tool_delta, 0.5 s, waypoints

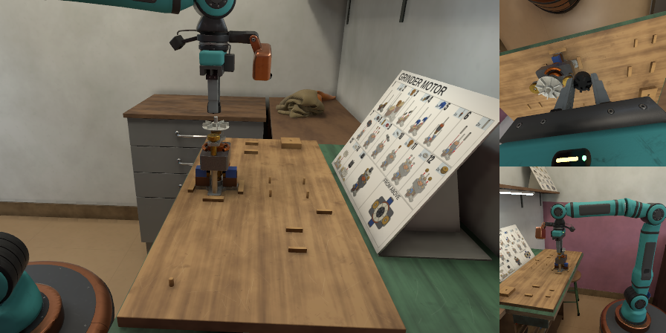R -77 168 780, 0 100 0, 2 0 100, 31. Camera 357, 1 38 93, 100 -2 0

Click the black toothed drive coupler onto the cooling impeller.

R490426472501500500488
